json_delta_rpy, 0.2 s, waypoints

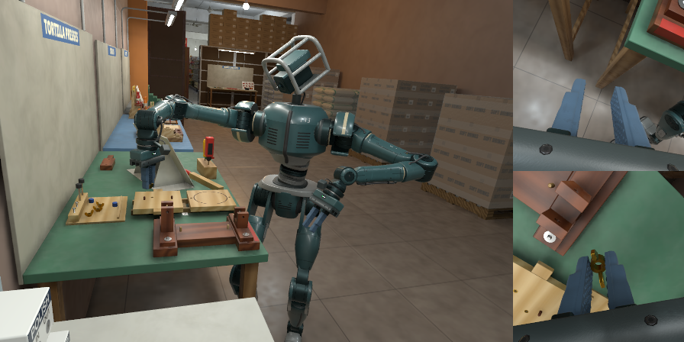R 566 -358 1009, 0 1 -100, 100 -10 0, 15. L 415 162 908, 40 -41 -82, -71 -70 0, 28. Base. Camera 1441 248 1387, -92 -26 -29, -29 95 8

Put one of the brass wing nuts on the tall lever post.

{"right": {"position": {"x": 16.1, "y": 43.6, "z": -21.0}, "rotation": {"roll": 0.3, "pitch": -0.4, "yaw": 17.5}, "grip": 0.09}, "left": {"position": {"x": 0.3, "y": -0.1, "z": -0.3}, "rotation": {"roll": -0.1, "pitch": 0.0, "yaw": 0.0}}, "base": {"forward": -0.1, "left": 0.2, "turn_left": 0.0}}
